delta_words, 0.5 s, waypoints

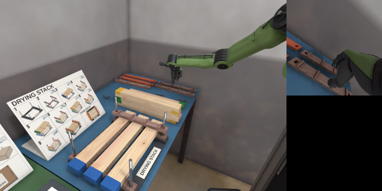R 244 519 1139, 7 99 7, 50 -10 86, 43, tips 15 18 125, 24 76 126, 6 76 126, -10 40 66. Base. Camera 609, 1 50 87, 100 -3 0

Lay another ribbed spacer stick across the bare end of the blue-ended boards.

R right 1 down 75 near 2 tipnear 4 ccw 1 tipleft 4 open 1t500500500i500500500m500500500r500500500 B500500500
